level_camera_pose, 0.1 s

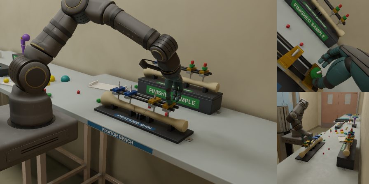R 138 304 884, 0 100 0, 62 0 79, 35, tips 8 15 105, 20 62 105, 5 62 106. Base. Camera 423, 2 31 95, 100 -7 0
R535576471500600500562500579035t500500500i500500500m500500500 B500500500

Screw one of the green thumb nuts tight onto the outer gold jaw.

R533576474500600500562500579036t504499500
